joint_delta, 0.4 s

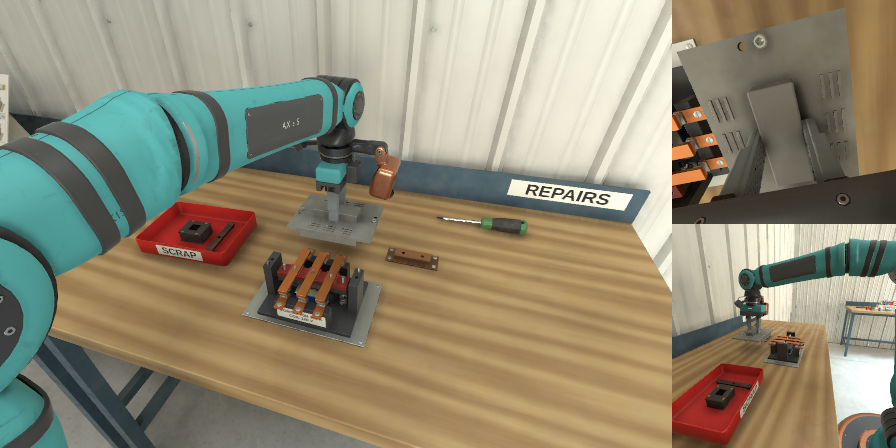R joints 7 7 92 0 80 82, 727 -78 102, 0 0 -100, 100 3 0, 36. Base. Camera 146 -290 515, 76 28 -59, 34 -94 -2

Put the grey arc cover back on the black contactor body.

R518412534500553482490 B500500500
